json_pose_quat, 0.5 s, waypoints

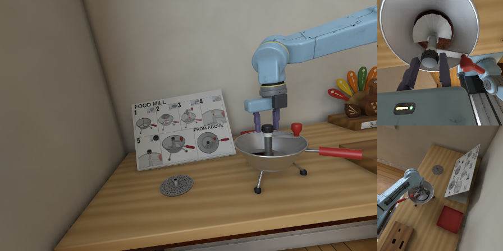R 450 298 164, 0 0 -100, 2 -100 0, 42. Camera -30 531 338, 96 3 -26, -2 -99 -17
{"arm": {"position": [0.450, 0.298, 0.164], "rotation": [0.000, 1.000, 0.010, 0.002], "gripper": 0.042}}

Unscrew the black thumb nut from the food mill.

{"arm": {"position": [0.433, 0.306, 0.164], "rotation": [-0.002, 0.882, -0.472, 0.003]}}
